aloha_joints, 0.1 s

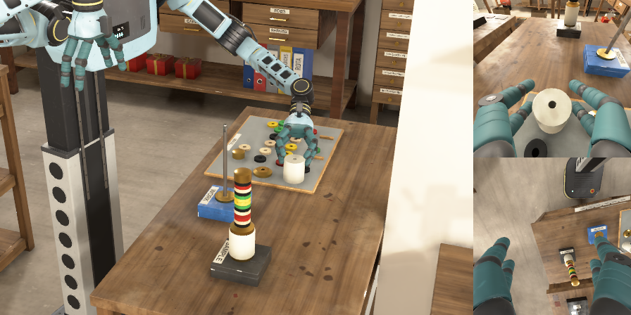R joints 171 81 -138 114 -67 115 123, 343 -378 452, 0 0 -100, 0 100 0, 112, tips 19 -66 131, 19 66 131, -19 66 131, -19 -66 131. L joints 31 38 -46 69 113 -48 7, 558 140 83, 32 -80 -50, -93 -38 1, 46, tips 18 31 131, 19 -31 131, -19 -35 132, -19 35 132. Torso joints 869. Base. Camera 1265 -1345 953, -45 76 -47, 85 52 1
[0.542, 0.665, -0.805, 1.201, 1.979, -0.831, 0.118, 0.41, 0.018, 0.031, 0.131, 0.019, -0.031, 0.131, -0.019, -0.035, 0.132, -0.019, 0.035, 0.132, 2.983, 1.419, -2.409, 1.992, -1.167, 2.012, 2.152, 1.00, 0.019, -0.066, 0.131, 0.019, 0.066, 0.131, -0.019, 0.066, 0.131, -0.019, -0.066, 0.131, 0.869, 0.000, 0.000, 0.000]

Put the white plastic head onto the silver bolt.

[0.542, 0.665, -0.805, 1.201, 1.979, -0.831, 0.118, 0.18, 0.018, 0.019, 0.128, 0.019, -0.013, 0.127, -0.019, -0.013, 0.126, -0.019, 0.013, 0.126, 2.983, 1.419, -2.409, 1.992, -1.168, 2.012, 2.152, 1.00, 0.019, -0.066, 0.131, 0.019, 0.066, 0.131, -0.019, 0.066, 0.131, -0.019, -0.066, 0.131, 0.869, 0.000, 0.000, 0.000]
